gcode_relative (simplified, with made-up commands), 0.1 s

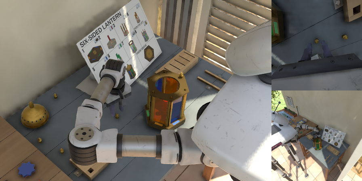R 684 -97 46, 0 0 -100, 29 96 0, 32. Base. Camera 74 600 1123, 41 -56 -72, -80 -60 1

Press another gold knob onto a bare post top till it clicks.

G91 G1 X-0.1 Y0.1 Z-0.7
